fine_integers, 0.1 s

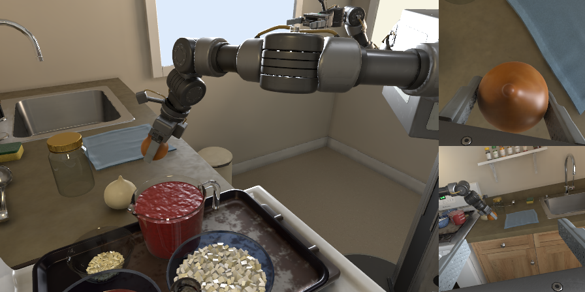R 434 -383 325, 65 76 -7, 76 -65 2, 110. L 758 295 65, 47 3 -88, 6 -100 0, 72. Camera 398 944 454, 24 -85 -46, -96 -27 0
43395,-38283,32464,-17747,-8335,-16671,11000,75843,29483,6522,-30350,-894,-7602,7224

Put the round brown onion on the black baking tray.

43299,-38212,32519,-17751,-8343,-16681,11000,71244,31187,10011,-30237,-1831,-7453,6563
